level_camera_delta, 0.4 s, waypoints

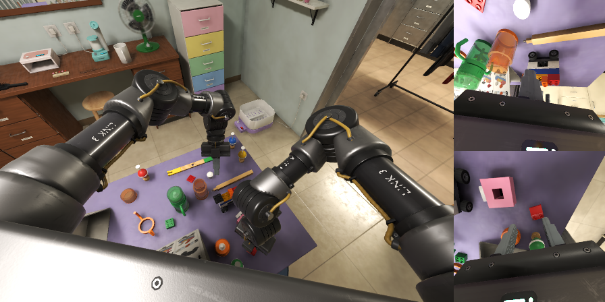R 81 659 117, 0 100 1, 81 1 -59, 50. L -42 623 367, 0 82 -57, 100 0 1, 0. Base. Camera 749, 0 80 60, 100 0 0

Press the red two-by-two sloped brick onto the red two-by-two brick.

R510530483500494500500 L465506518525523497500 B500500500
